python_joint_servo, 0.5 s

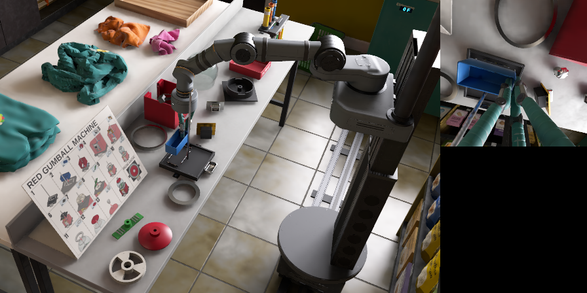R joints -17 9 86 44 -16 59 123, 689 123 84, -2 0 -100, 77 -64 -1, 7. Torso joints 903. Base. Camera 278 1509 1362, 13 -72 -68, -96 -25 8
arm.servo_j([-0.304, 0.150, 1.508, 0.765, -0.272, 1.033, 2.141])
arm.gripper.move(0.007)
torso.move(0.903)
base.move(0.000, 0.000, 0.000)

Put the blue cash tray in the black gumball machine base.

arm.servo_j([-0.301, 0.145, 1.530, 0.754, -0.265, 1.035, 2.137])
arm.gripper.move(0.000)
